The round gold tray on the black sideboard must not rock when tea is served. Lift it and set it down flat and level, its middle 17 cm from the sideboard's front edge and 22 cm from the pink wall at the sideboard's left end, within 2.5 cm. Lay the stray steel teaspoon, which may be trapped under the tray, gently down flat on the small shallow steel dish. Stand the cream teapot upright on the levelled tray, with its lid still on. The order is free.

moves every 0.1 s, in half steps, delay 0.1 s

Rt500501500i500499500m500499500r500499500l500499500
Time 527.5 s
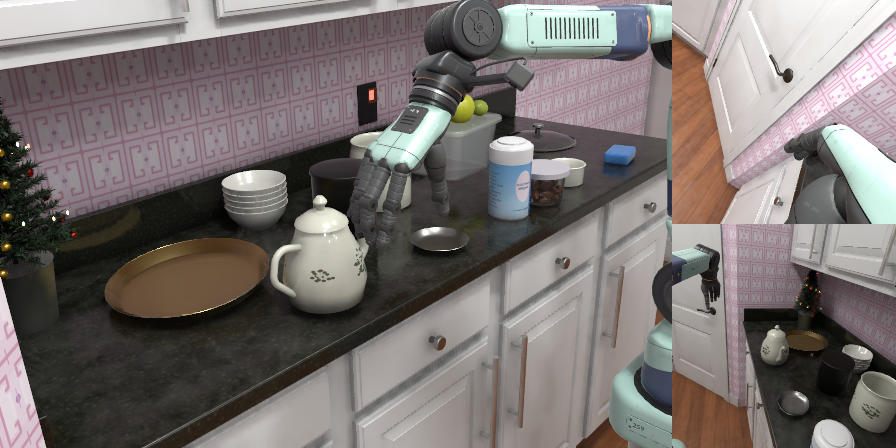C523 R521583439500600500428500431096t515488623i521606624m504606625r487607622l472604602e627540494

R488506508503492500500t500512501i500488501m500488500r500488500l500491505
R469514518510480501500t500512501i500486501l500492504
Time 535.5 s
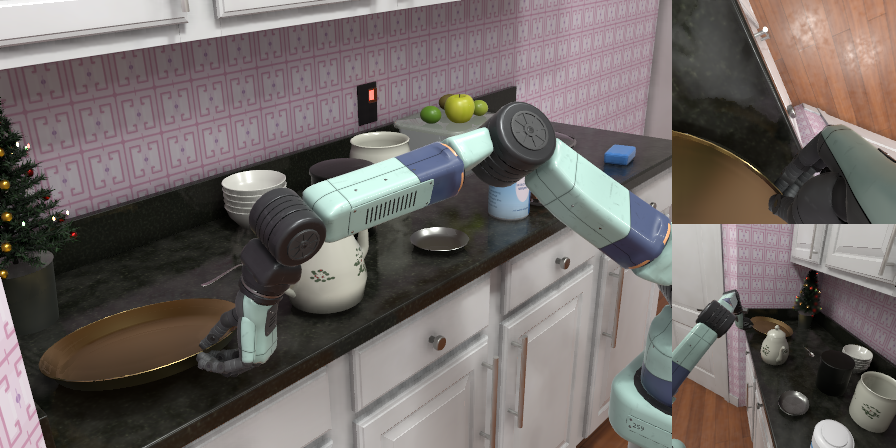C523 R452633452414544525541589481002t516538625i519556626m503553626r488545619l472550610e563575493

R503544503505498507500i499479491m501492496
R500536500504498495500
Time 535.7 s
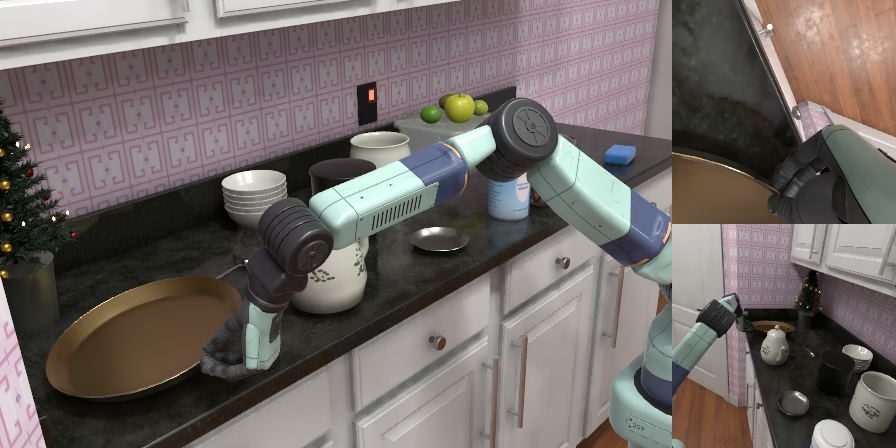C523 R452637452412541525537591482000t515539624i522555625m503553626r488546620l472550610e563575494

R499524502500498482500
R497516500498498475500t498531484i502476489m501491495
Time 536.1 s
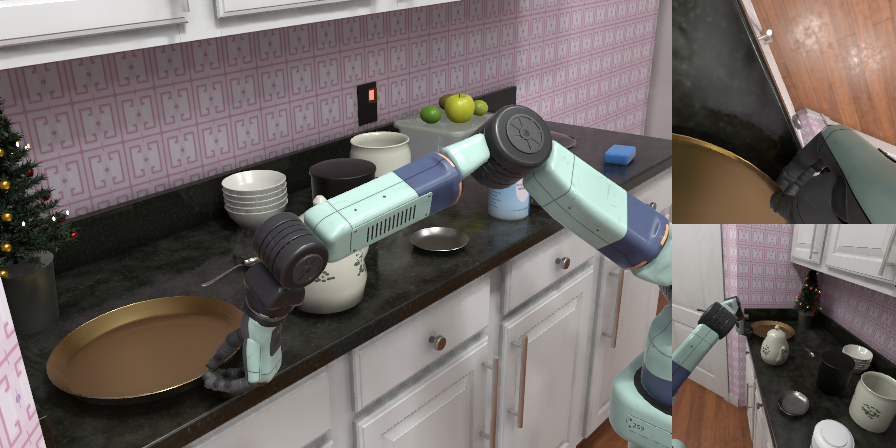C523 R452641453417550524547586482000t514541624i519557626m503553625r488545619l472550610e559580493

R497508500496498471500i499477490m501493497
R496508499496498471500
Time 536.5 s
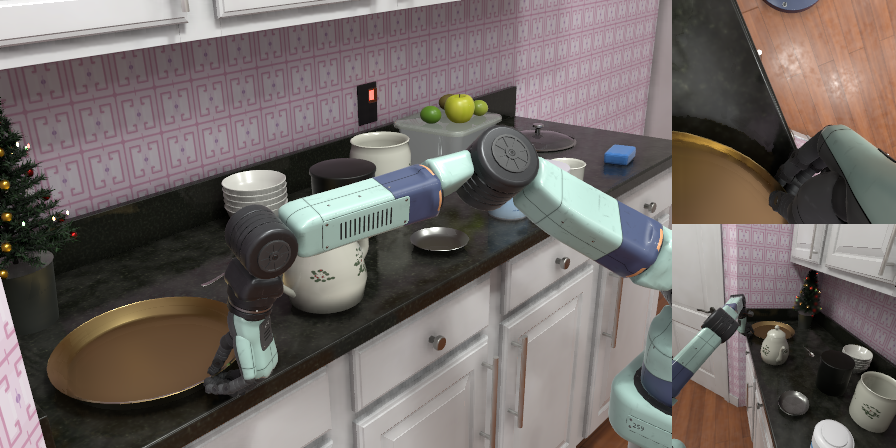C523 R452643453427565521562576480000t515542623i519556626m504552625r488545619l472550610e554588489

R499504502498498480500
hold
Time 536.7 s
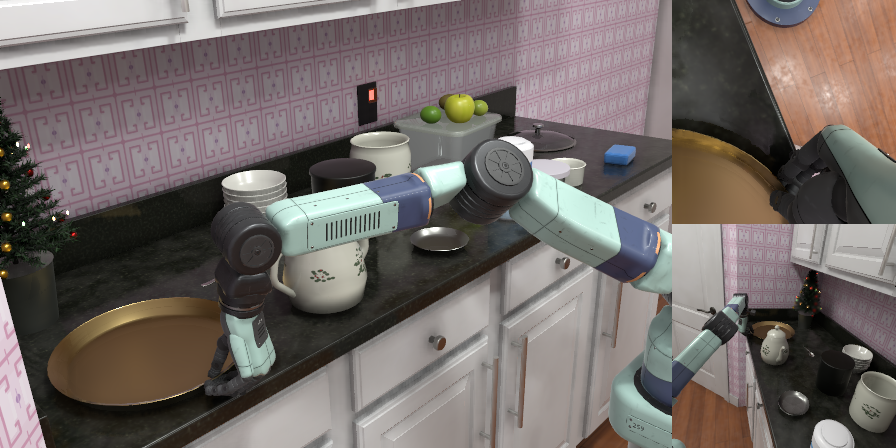C523 R452644452432571519568571480000t515542623i520556626m504551625r488545619l472550610e552591486

hold
hold
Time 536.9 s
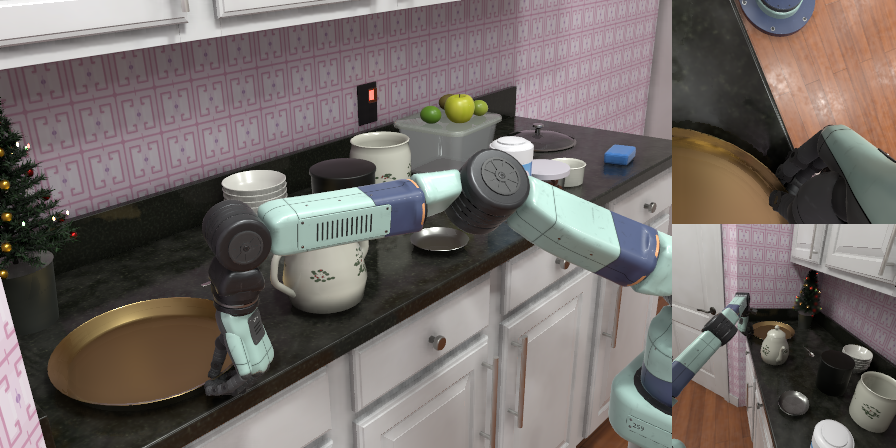C523 R452644453434572519570569479000t516542623i521556626m504551625r488545619l472550610e552592485

hold
R500504500500500497500t497515494i499488495m500498499
Rt500501500i500501500m500500501
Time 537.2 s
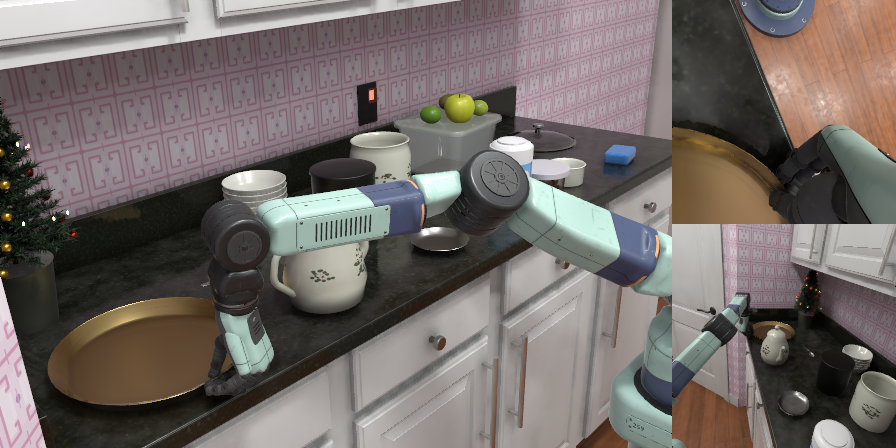C523 R452644453434573519570569479000t516542624i521556626m504551625r488545619l472550610e552592485

Rt500498500i500502500m500502500r500502500l500502500
Rt500497500i500504500m500504500r500505500l500505500
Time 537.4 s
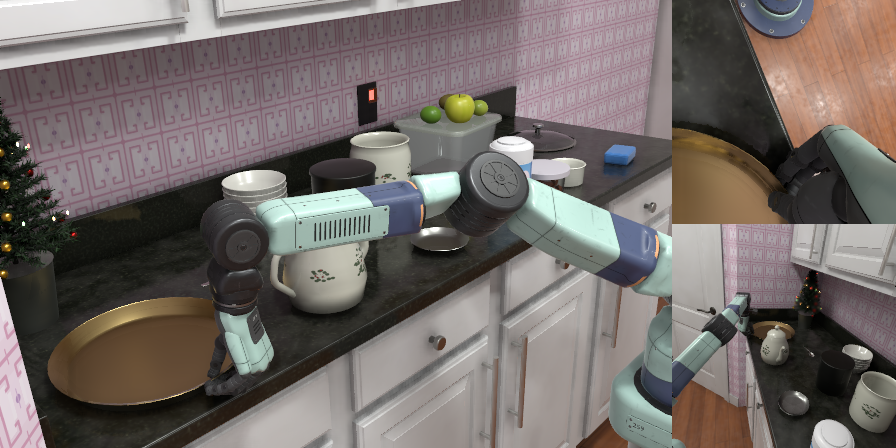C523 R452644453435573519570568479000t516539624i521557626m504552625r488546619l472550610e551592485

Rt499494500i500506500m500509500r499513501l500511500
Rt499493500i500504500l500513500
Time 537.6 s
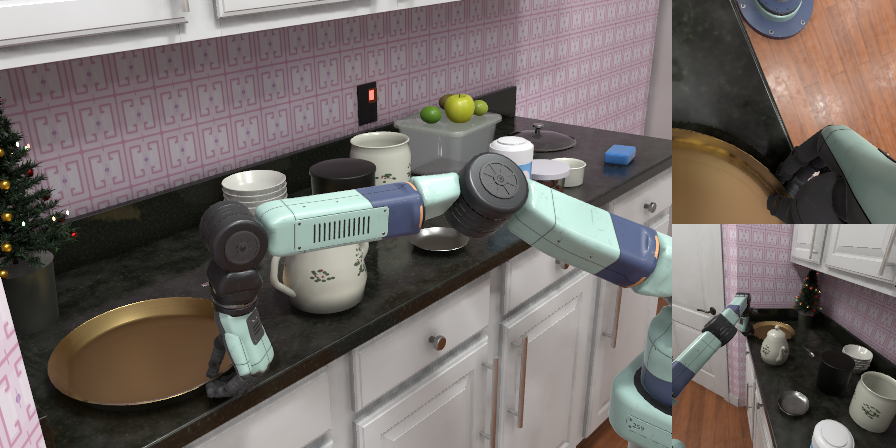C523 R452645453435573519570568479006t516537624i521560626m504555625r488551619l472555609e551593485

Rt499494500m500507501r499510502l500509500
Rt499498500i500501499m500507501
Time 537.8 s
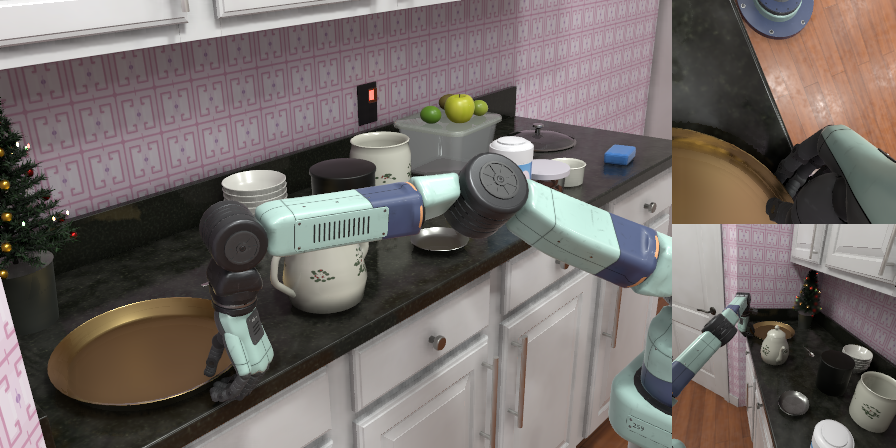C523 R452644453435573519570568479012t515532624i521561626m504557624r487559620l472563609e551593484

Rm500507502r500503501
Rm500508502
R507492498500500503500t500497500i500503500m500512502r500504500l500503500
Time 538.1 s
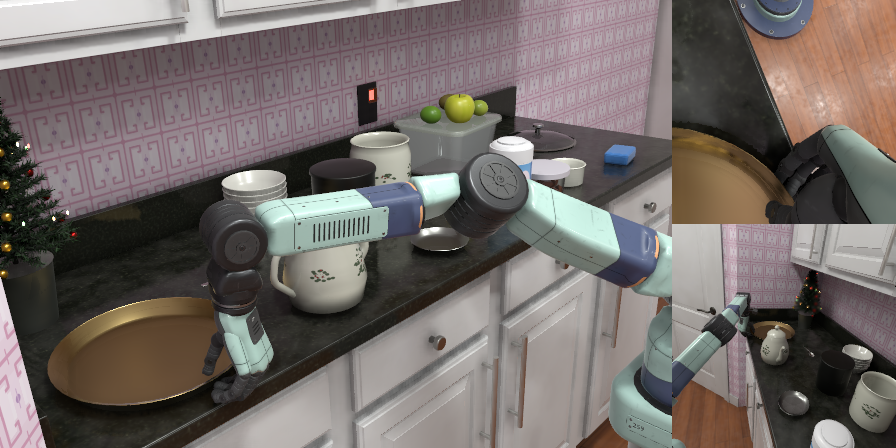C523 R452644453435573519570568479013t515532624i521562625m504558624r487561621l472564610e551593484

R518470494504500508500m500513502
R532450496505502512500t500488500i500511500m500519502r500510500l501510500
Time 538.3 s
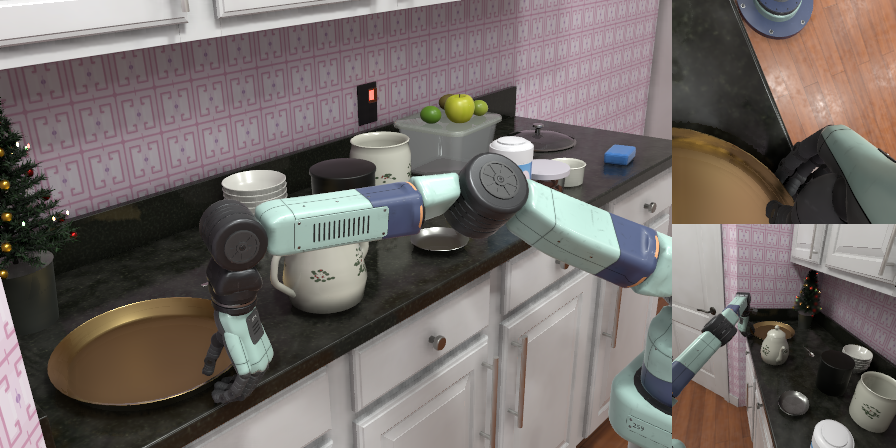C523 R452644452434573519570568479017t515531624i521563625m504561624r487563621l472565610e552591485

R543436502504506517500t500484500i500515500m500522500r500516500l500513500
R554436529505520519500m500511500l501513500
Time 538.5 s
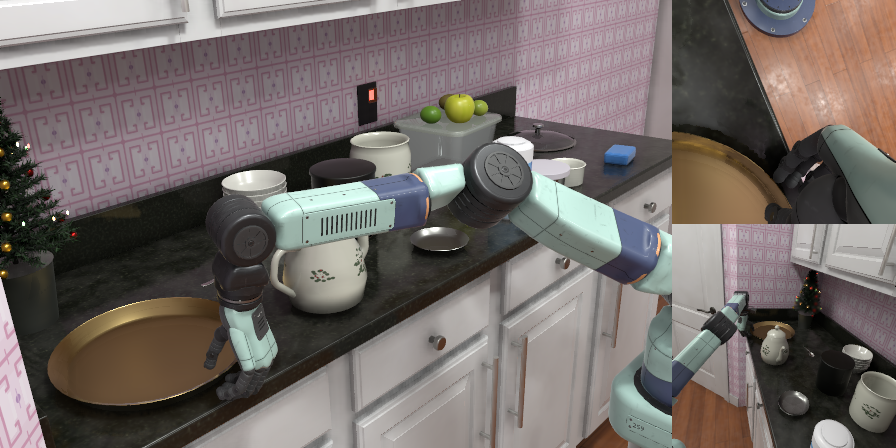C523 R455639452431570520567572480032t515525624i521569625m504574626r487569621l472571610e556584488

R570444563504536524500m500502500l500508499e582398573
R583454598505552528500e601392576
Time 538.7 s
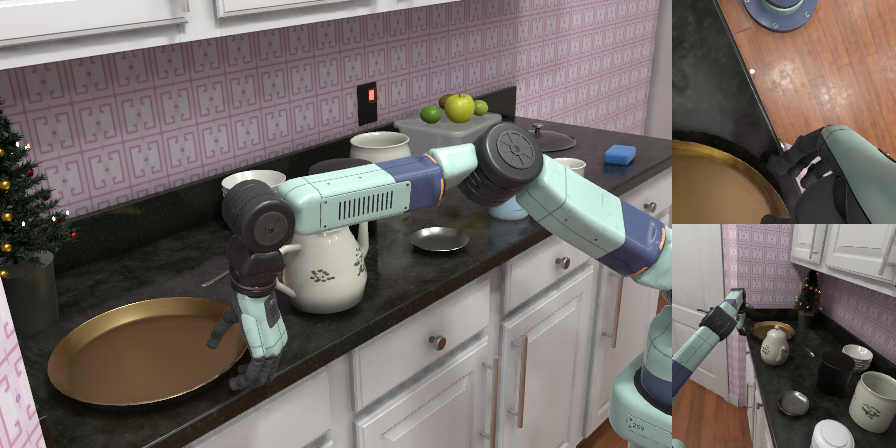C523 R459633454429565525562576478050t515516624i521578625m504583625r487579621l473580610e562576493

R590460617503560531500e614394569
R589466618503560531500m500499500l500501500e615404549
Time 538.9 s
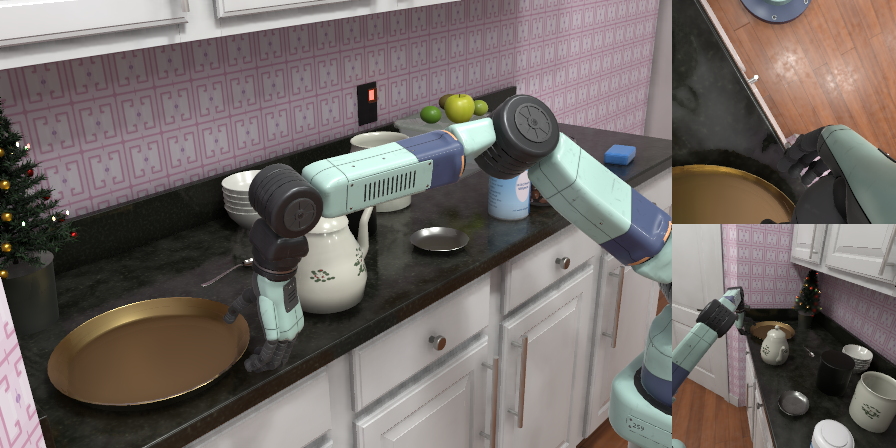C523 R466629463428559537551581470050t515514624i521579625m504580625r487580621l472581609e571567500

R579476615501556527500
R564490605502548523500
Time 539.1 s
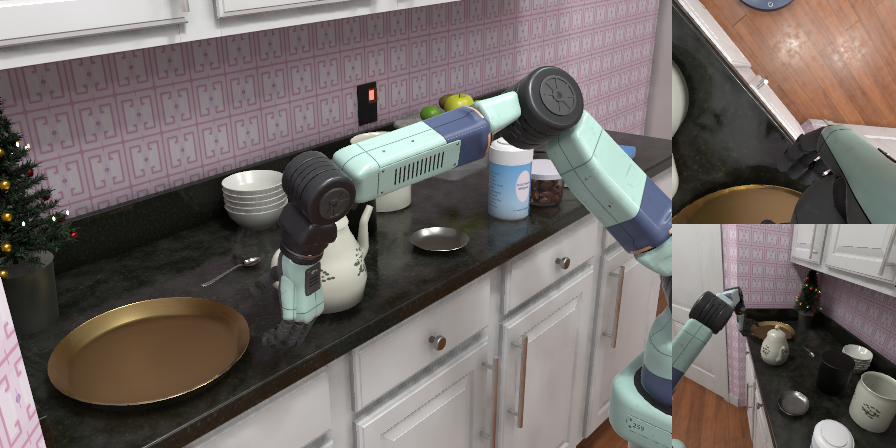C523 R474626474431552550537585463051t515514624i521579625m504580625r487580621l472582609e581560503

R544504594503538518500
R526510571503524513500
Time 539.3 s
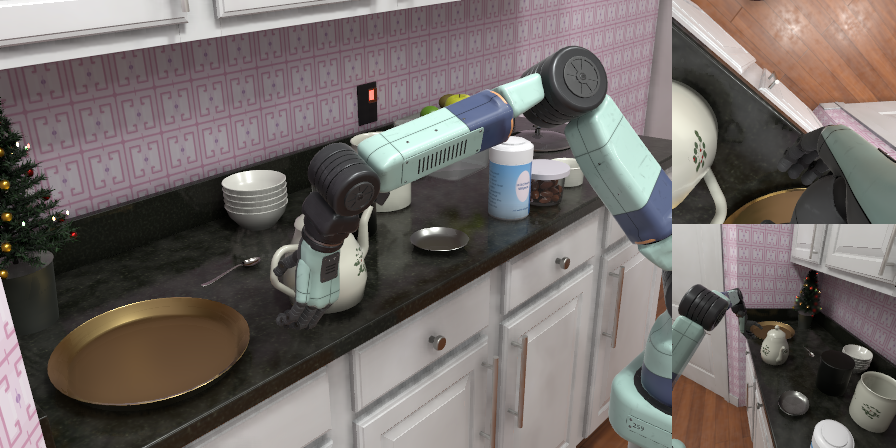C523 R479625483435547559526587459051t515514624i521579625m504580625r487580621l472582609e587555504

R513510544
R505504519500504503500
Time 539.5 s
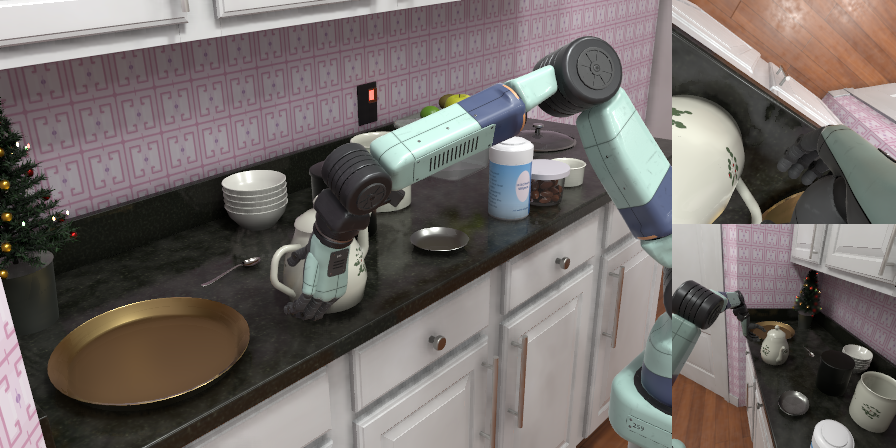C523 R481626489437544564520589458051t515514624i521579625m504580625r487580621l472582609e589554505

R502502504500502500500
hold
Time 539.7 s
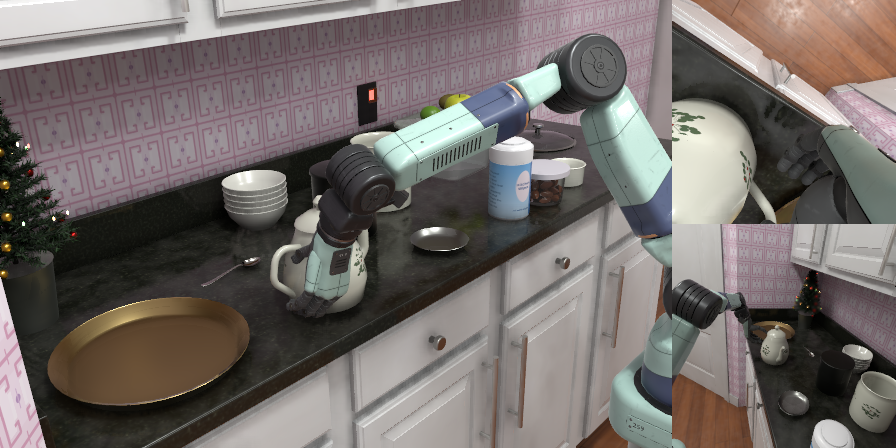C523 R482626491438544565519589458051t515514624i521579625m504580625r487580621l472582609e590554505

hold
hold
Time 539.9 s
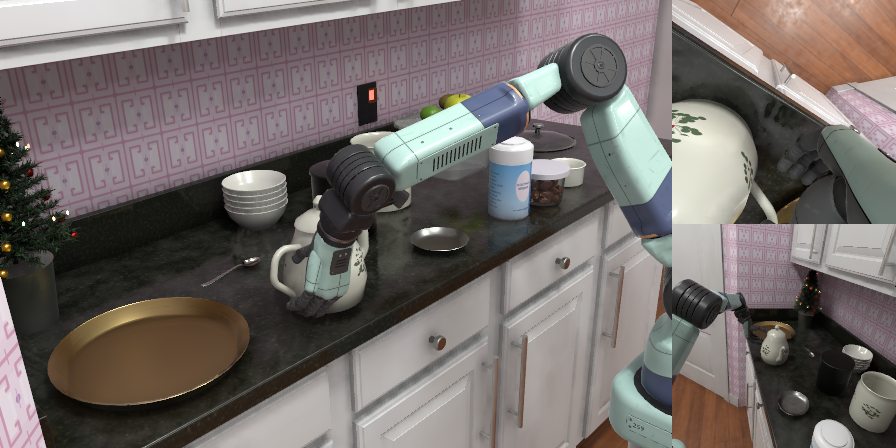C523 R482626491438544565519589458051t515514624i521579625m504580625r487580621l472582609e589554505

hold
R487512513502500504500
R475526524506500508500
